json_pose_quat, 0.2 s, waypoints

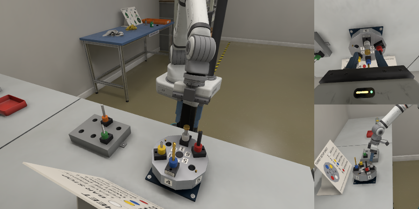R 540 321 170, 31 7 -95, -21 98 0, 50. Camera 943 513 529, -65 -51 -56, -61 79 -1
{"arm": {"position": [0.540, 0.321, 0.170], "rotation": [0.159, -0.105, 0.982, 0.019], "gripper": 0.050}}

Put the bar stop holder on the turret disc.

{"arm": {"position": [0.512, 0.302, 0.210], "rotation": [0.162, -0.144, 0.976, 0.025]}}
